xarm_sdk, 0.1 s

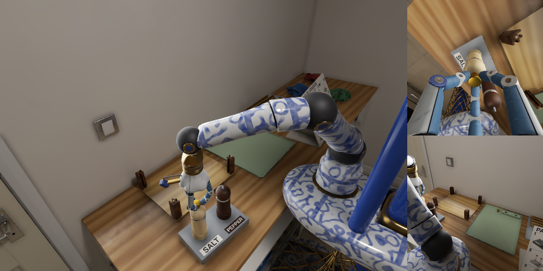R 346 468 203, 1 0 -100, 45 -89 0, 20, tips 0 -19 146, 15 8 145, -16 9 146. Base. Camera -47 794 812, 59 -58 -56, -72 -69 -6
arm.set_servo_cartesian([346.0, 467.7, 203.3, 179.8, -0.7, 27.0])
arm.set_gripper_position(118)
arm.move_thumb(0.0, -18.5, 145.6)
arm.move_index(15.0, 8.1, 145.4)
arm.move_middle(-15.5, 9.1, 145.9)
base.move(0.0, 0.0, 0.0)

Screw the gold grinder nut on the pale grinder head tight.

arm.set_servo_cartesian([346.3, 467.0, 204.8, 179.7, -1.2, -2.0])
arm.set_gripper_position(31)
arm.move_thumb(0.0, -6.2, 140.0)
arm.move_index(-1.2, 0.3, 136.4)
arm.move_middle(0.2, -2.7, 135.9)
base.move(0.1, 0.1, 0.0)
